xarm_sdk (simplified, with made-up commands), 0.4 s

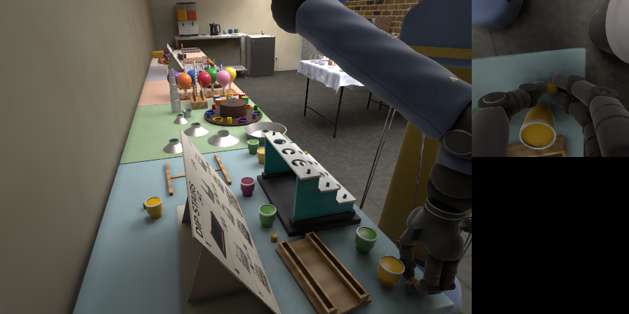R 638 138 24, 0 0 -100, 61 80 0, 6, tips 0 -16 176, 15 13 178, -15 13 178. Base. Camera 1178 184 543, -57 -67 -47, -75 66 -3
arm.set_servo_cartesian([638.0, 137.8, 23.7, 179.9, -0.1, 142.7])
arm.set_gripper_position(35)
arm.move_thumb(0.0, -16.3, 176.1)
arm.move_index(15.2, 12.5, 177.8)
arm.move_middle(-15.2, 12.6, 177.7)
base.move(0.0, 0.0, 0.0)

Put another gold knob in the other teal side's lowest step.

arm.set_servo_cartesian([637.9, 137.3, 37.9, 179.9, -0.1, 142.7])
arm.set_gripper_position(0)
arm.move_thumb(0.0, -8.1, 172.7)
arm.move_index(15.2, 7.7, 175.6)
arm.move_middle(-15.2, 7.8, 175.5)
base.move(0.0, -0.1, 0.0)
